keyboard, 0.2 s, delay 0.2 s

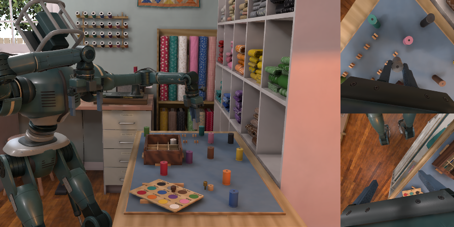R -309 293 1342, 0 100 0, 66 0 75, 110. L 132 425 1772, 15 98 9, 50 0 -87, 29. Base. Camera 560, 0 22 98, 100 -1 0

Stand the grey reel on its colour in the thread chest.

L> a30 r4 s34 e4 x29
